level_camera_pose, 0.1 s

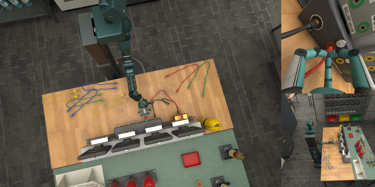R 46 1430 -4, 20 33 -92, -81 -48 -35, 5, tips 0 -12 138, 8 5 137, -10 6 138. Base. Camera 1482, 0 99 14, 100 0 0
R512857249520533408419452465005t500500500i500500500m500500500 B500500500

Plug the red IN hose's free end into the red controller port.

R512857249520533408419452465000t500517486i479488480m522487478
